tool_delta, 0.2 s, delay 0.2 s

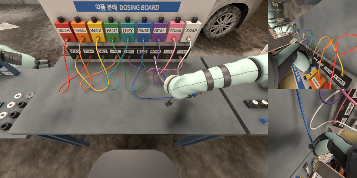R 290 422 256, 75 60 -28, 14 27 95, 0, tips 19 47 97, 14 58 93, 3 47 105. L -348 253 316, -1 59 80, -95 -27 18, 0, tips 14 -31 91, 15 -47 91, 5 -37 62. Base. Head 0 45. Camera 1328, 0 81 59, 100 0 0

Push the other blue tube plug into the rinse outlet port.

R470535461468489475500t498526474i502488498m500499500 L500500500t500500500i500500500m500500500 B500500500
